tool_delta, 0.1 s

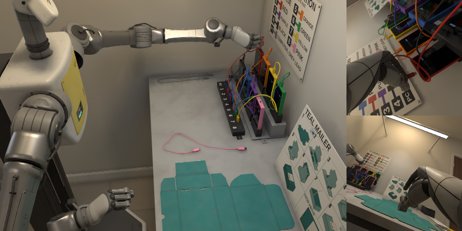R -177 926 663, 82 44 38, 47 -88 2, 9, tips 17 33 122, 18 68 124, 7 47 81, -11 44 71. L 373 746 1380, 90 17 41, -40 -9 91, 0, tips 19 -45 123, 19 -58 124, 7 -48 68, -11 -46 61. Base. Camera 1025, -3 65 76, 100 4 0

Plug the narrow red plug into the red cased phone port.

R500500500t500500500i500500500m500500500r500500500 L500500500499502499500t505465477i508532473m500500500r500500500
